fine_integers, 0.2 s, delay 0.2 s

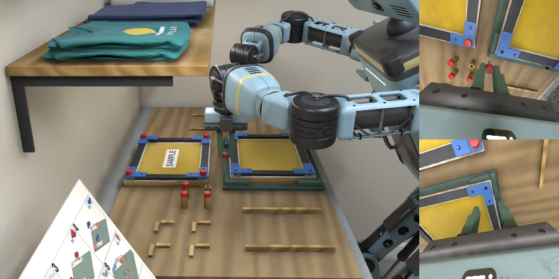R 507 -225 118, 0 0 -100, -1 -100 0, 40. L 567 71 128, 1 0 -100, -100 1 -1, 16. Base. Camera 586 1230 655, 2 -92 -39, -100 -2 -1
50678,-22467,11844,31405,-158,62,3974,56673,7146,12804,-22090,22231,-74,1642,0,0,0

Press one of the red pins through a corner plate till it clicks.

50686,-22470,11795,31402,-160,60,3975,53813,4567,11361,-22144,22273,-26,0,-2,9,2
